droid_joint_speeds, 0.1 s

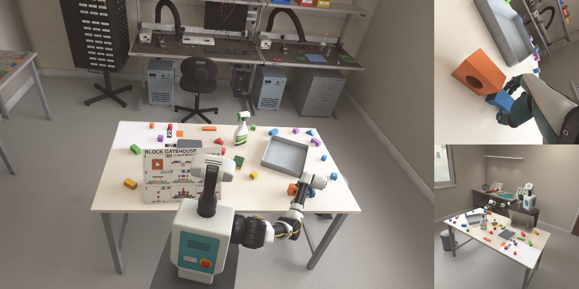R joints 48 35 67 31 -71 -28, 624 -534 27, 4 -25 -97, 99 17 0, 52, tips 14 13 124, 24 80 125, 6 80 126, -10 40 65, -22 39 57. Torso joints 230. Base. Camera -594 -76 1256, 77 8 -63, 18 -98 10

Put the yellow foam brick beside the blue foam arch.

[0.20, 0.07, 0.17, 0.00, -0.35, 0.06, 0.46, 0.000, 0.000, 0.000, 0.000, 0.000, 0.000, 0.000, 0.000, 0.000, 0.000, 0.000, 0.000, 0.000, 0.000, 0.000, 0.000, 0.000, 0.000, 0.00]
